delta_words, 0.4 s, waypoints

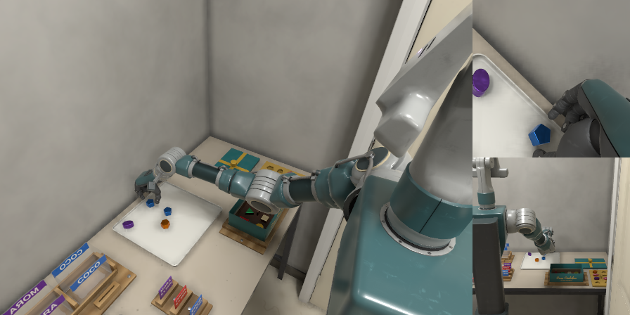R -281 787 732, 0 100 0, -95 0 32, 27, tips 15 18 125, 15 76 126, 6 43 74, -10 40 66, -22 39 60. Base. Camera 1628, 2 63 78, 100 -4 0

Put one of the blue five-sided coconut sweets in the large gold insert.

R down 14 away 2 tipright 1 close 10t500506500i500492500m500500499r500500500l500500500 B500500500
